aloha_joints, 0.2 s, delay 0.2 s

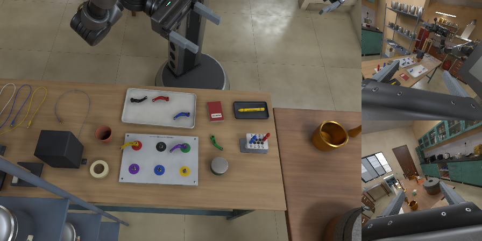R joints 11 66 46 132 -66 -6 -70, 481 -451 533, 94 33 -8, 32 -94 -12, 89. L joints 53 43 -43 115 -41 27 -102, 465 67 392, -9 -99 -7, -99 8 13, 110. Torso joints 799. Camera 802 -781 987, -33 29 -90, 59 81 4
[0.923, 0.759, -0.759, 2.014, -0.718, 0.478, -1.784, 1.00, 0.196, 1.144, 0.800, 2.298, -1.157, -0.097, -1.227, 0.81, 0.799]

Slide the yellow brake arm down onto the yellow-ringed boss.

[0.922, 0.759, -0.759, 2.014, -0.718, 0.478, -1.785, 1.00, -0.035, 1.118, 0.902, 2.379, -1.216, -0.308, -1.077, 0.35, 0.799]
